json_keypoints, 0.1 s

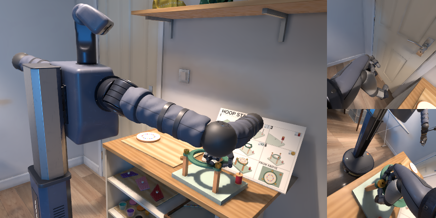R 405 -381 132, 0 1 -100, -48 88 1, 18, tips 17 23 106, 17 70 107, 6 44 74, -10 40 66, -21 39 59. L 379 491 212, 68 -18 -71, -26 -97 0, 39, tips 15 -10 115, 15 -84 116, 6 -43 74, -10 -40 66, -21 -39 60. Base. Camera -348 -893 600, 64 72 -26, 76 -65 4
{"right": {"points": [404.6, -381.5, 252.4, 413.9, -397.4, 132.2, 395.5, -363.7, 132.5], "thumb": [16.6, 23.5, 106.3], "index": [16.9, 70.2, 107.5], "middle": [6.4, 43.6, 74.2], "ring": [-10.1, 40.3, 65.9], "little": [-21.1, 39.3, 59.4]}, "left": {"points": [296.7, 512.5, 296.9, 371.2, 462.4, 212.0, 386.3, 519.4, 212.0], "thumb": [14.9, -9.7, 115.1], "index": [14.5, -84.1, 115.8], "middle": [6.2, -43.1, 74.2], "ring": [-9.8, -40.3, 66.0], "little": [-21.1, -38.8, 59.6]}, "base": [0.0, 0.0, 0.000]}

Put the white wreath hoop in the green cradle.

{"right": {"points": [405.1, -380.2, 251.3, 416.7, -396.1, 131.3, 392.7, -365.5, 131.2], "thumb": [16.1, 22.7, 106.8], "index": [16.8, 70.1, 107.5], "middle": [5.7, 43.9, 73.9], "little": [-20.7, 39.3, 59.5]}, "left": {"points": [296.3, 512.6, 297.0, 370.9, 462.5, 212.2, 385.9, 519.4, 212.2], "thumb": [14.9, -9.6, 115.1], "middle": [6.2, -43.1, 74.3], "ring": [-9.8, -40.8, 65.4], "little": [-20.9, -39.2, 59.6]}}
